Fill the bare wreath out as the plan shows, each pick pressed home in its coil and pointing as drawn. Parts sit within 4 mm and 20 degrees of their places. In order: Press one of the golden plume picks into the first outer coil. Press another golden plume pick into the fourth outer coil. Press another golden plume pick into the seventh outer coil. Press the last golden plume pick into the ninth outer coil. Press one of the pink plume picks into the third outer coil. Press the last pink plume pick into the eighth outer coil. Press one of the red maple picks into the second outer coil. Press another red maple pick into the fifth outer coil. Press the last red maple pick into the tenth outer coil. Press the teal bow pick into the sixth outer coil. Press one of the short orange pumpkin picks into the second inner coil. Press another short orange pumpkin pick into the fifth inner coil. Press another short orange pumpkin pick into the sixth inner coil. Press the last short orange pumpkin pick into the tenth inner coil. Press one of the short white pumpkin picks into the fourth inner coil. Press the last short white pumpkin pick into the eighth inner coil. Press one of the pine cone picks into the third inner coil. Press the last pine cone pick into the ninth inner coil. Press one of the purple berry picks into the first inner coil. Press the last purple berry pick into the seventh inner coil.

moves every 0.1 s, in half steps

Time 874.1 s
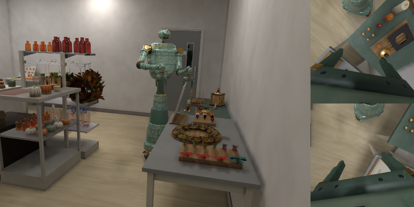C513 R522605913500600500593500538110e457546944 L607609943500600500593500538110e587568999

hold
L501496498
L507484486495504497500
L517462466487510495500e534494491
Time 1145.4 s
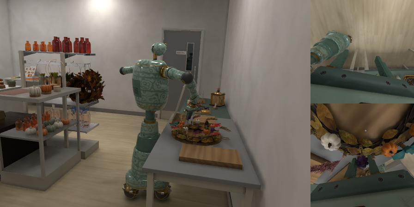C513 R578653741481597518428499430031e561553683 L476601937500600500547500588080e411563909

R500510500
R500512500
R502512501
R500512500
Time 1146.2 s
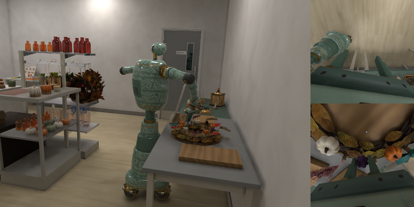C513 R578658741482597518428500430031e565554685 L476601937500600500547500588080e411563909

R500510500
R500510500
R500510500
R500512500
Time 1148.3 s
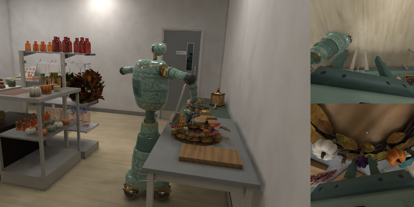C513 R578660741481596519428500430033e567555686 L476601937500600500547500588080e411563909

R500498500
hold
hold
hold
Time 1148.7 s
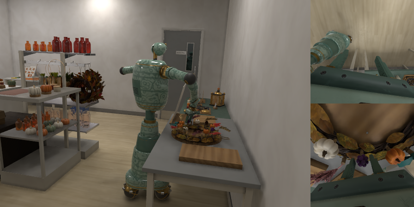C513 R578660741481597518429500430042e567555686 L476601937500600500547500588080e411563909

R505472494
R511442488
R511410483
R513390480498500499500
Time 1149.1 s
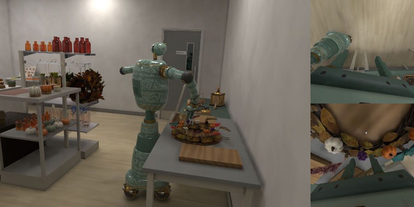C513 R580650739482597518429500430042e558552682 L476601937500600500547500588080e411563909

R519384467494500495500
R530392450488500489538
R543410430483500485500
R552430417480500483500e451486490
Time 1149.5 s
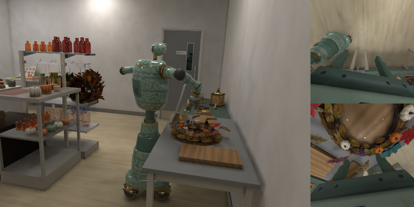C513 R586628729489599511429500430080e543546678 L476601937500600500547500588080e411563909

R548458421481500484500e464498495
R538480439485500485500
R523494465490500493500
R509496487495500497500
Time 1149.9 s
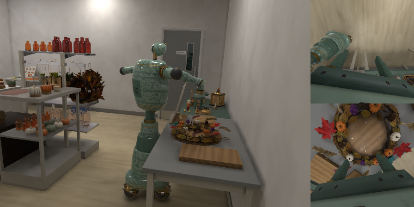C513 R594622717499600500429499430080e538545677 L476601937500600500547500588080e411563909

hold
hold
hold
hold
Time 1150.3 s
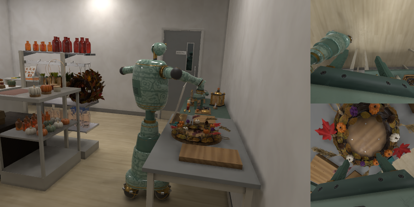C513 R594622716499600500429499430080e538545677 L476601937500600500547500588080e411563909

hold
hold
hold
hold
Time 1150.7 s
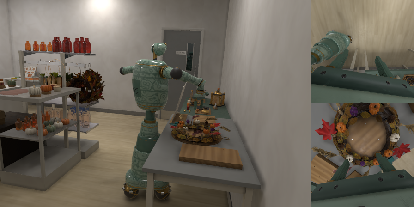C513 R594622716499600500429499430080e538545677 L476601937500600500547500588080e411563909

R500500500
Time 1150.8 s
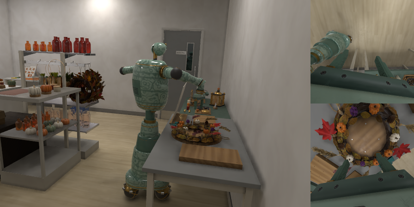C513 R594622716499600500429499430080e538545677 L476601937500600500547500588080e411563909

done
